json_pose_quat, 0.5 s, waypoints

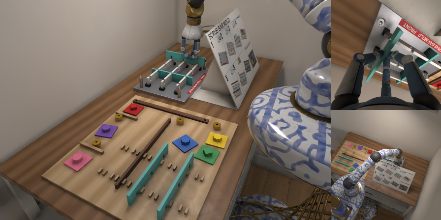R 566 -306 89, 4 -4 -100, 0 100 -4, 3, tips 0 -13 146, 6 5 145, -5 5 145. Base. Camera 170 639 522, 40 -70 -59, -87 -48 -2
{"arm": {"position": [0.566, -0.306, 0.089], "rotation": [0.019, 0.001, 1.000, -0.022], "gripper": 0.003, "thumb": [0.000, -0.013, 0.146], "index": [0.006, 0.005, 0.145], "middle": [-0.005, 0.005, 0.145]}, "base": [0.000, 0.000, 0.000]}

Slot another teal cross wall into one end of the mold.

{"arm": {"position": [0.566, -0.306, 0.077], "rotation": [0.017, -0.003, 1.000, -0.024], "gripper": 0.007, "thumb": [0.000, 0.005, 0.137], "index": [-0.013, -0.008, 0.130], "middle": [0.013, -0.007, 0.130]}, "base": [0.000, 0.000, -0.001]}
